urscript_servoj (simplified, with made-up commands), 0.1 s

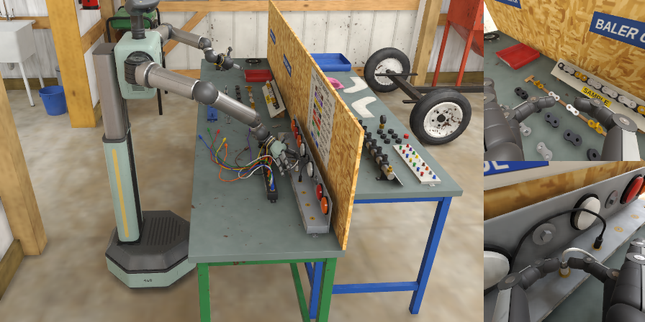R joints 86 35 -126 69 -31 -50 -116, 782 -430 71, 72 -52 -46, -57 -82 3, 9, tips 0 -15 129, 23 100 131, 0 12 131, -23 103 129. L joints 65 87 -76 125 -43 -63 -133, 562 516 227, 73 50 -47, 57 -82 1, 25, tips 0 23 129, 23 -102 129, 0 -20 131, -23 -103 129. Torso joints 820. Base. Camera 429 -2123 1057, 5 87 -49, 100 -5 0
right: servoj([1.4931, 0.6029, -2.1905, 1.1969, -0.5352, -0.8711, -2.0303])
right: rq_move(236)
right: set_thumb([0.000, -0.015, 0.129])
right: set_index([0.023, 0.100, 0.131])
right: set_middle([0.000, 0.012, 0.131])
right: set_ring([-0.023, 0.103, 0.129])
left: servoj([1.1323, 1.5223, -1.3216, 2.1800, -0.7554, -1.0956, -2.3284])
left: rq_move(204)
left: set_thumb([0.000, 0.023, 0.129])
left: set_index([0.023, -0.102, 0.129])
left: set_middle([0.000, -0.020, 0.131])
left: set_ring([-0.023, -0.103, 0.129])
set_torso([0.820])
set_base([0.000, 0.000, 0.0000])

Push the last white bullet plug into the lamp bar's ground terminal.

right: rq_move(244)
right: set_thumb([0.000, -0.015, 0.128])
right: set_index([0.023, 0.101, 0.130])
right: set_middle([0.000, 0.011, 0.131])
left: set_middle([0.000, -0.020, 0.130])
